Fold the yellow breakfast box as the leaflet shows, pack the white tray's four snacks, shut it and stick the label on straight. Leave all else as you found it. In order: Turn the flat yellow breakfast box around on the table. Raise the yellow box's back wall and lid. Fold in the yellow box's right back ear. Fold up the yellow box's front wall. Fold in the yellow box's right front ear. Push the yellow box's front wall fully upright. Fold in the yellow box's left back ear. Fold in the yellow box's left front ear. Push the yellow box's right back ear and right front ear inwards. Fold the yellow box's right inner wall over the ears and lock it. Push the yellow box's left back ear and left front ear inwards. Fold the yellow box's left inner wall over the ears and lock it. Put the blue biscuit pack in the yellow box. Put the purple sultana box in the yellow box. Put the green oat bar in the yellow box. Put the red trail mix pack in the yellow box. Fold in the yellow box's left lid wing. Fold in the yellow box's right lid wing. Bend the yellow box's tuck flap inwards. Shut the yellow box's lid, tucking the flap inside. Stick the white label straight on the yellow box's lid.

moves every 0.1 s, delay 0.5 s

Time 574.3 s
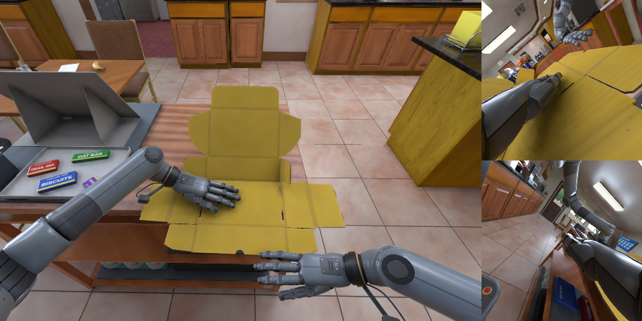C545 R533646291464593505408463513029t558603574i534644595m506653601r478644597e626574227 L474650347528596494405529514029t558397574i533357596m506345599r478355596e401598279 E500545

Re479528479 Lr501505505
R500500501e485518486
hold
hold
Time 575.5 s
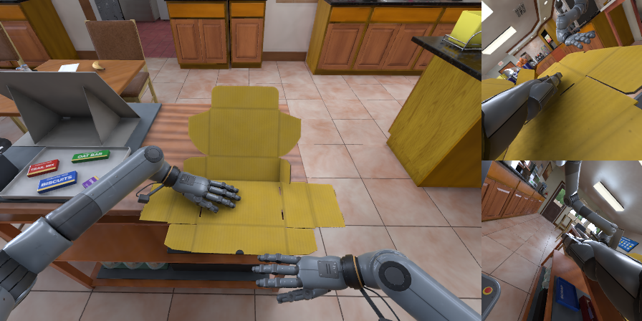C545 R532650290464593505408463513029t558603574i534644595m506653601r478644597e613594212 L475650347529596494405529514028t558397574i533358597m506346601r478356597e401598280 E500545

R499479505 Lm500508509
R500477504500500498500r500501500 Lm500510510r501504505
R500477505r500499500 Lm500509510
R501477508499500498500r500498501
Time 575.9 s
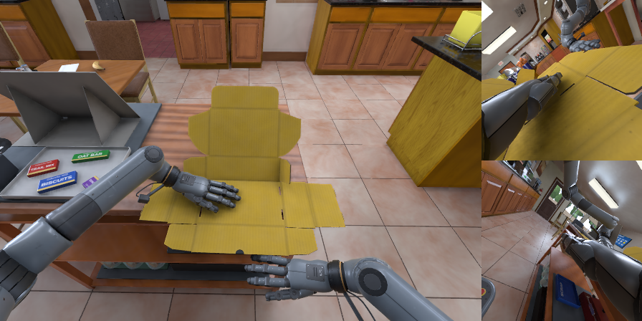C545 R526658294462592508410461521029t558603574i534644595m506653601r478644597e608601214 L475650347529596494405529514028t558397574i533358597m506347600r478356597e401598280 E500545

R501479510499500498500r500502497 Li500502503r501504504
R501480512499500497500r499505493 Lm500510510r500503504
R502482515r499507491
R502483517500500498500r499506491
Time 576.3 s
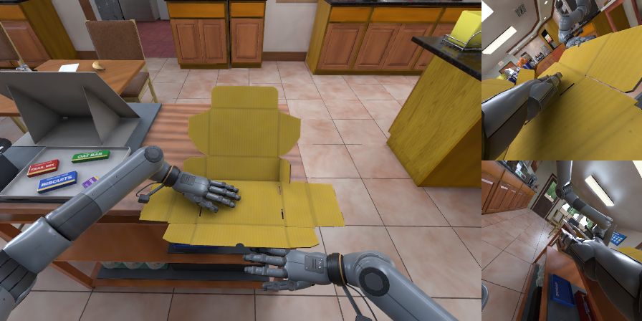C545 R526650296463592509410462523029t558603574i534644595m506653601r478643599e610599214 L475650347529596494405529513028t558397574i533358597m506347601r478356597e401598280 E500545

R501486518500500498500r499505492 Li499503503
R501487519499500498500r499505492e500505519 L498508499r501504504
R501490521498501499500r499506491e498506520 Lm500510510r500503503
R501492522498501499500r499506490e498506520 Li500502502
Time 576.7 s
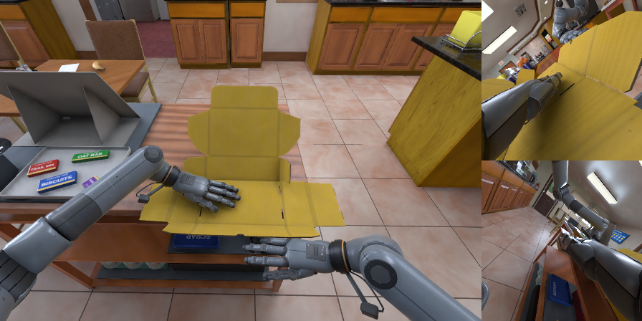C545 R527641300467594508409466523029t558603574i534644595m506653601r479640602e613598219 L474650347529596494405529513029t558397574i533357597m506346601r478356597e401598280 E500545

R500495521497502500500r499506489e498505519 Lm500510510r500503502
R500498521495503502500r499505490
R500502521494503502500r500503493 Li500502502
R500505520494503502500r500503494 Lr501504504
